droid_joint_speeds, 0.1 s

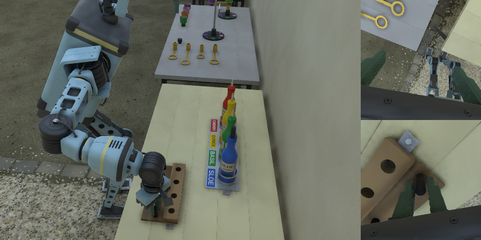R joints 125 104 -107 91 -92 80 -148, 302 -678 43, -1 0 -100, -70 -71 1, 21. L joints 15 134 35 103 135 -92 33, 422 327 379, 0 0 -100, 0 -100 0, 110. Torso joints 374. Base. Camera 347 -1322 945, 5 78 -63, 100 -6 1

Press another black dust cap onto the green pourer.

[0.00, 0.00, 0.00, 0.00, 0.00, 0.00, 0.00, 1.00, 0.00, 0.00, 0.00, 0.00, 0.00, 0.00, 0.00, 0.00, 0.000, 0.000, 0.000, 0.00]
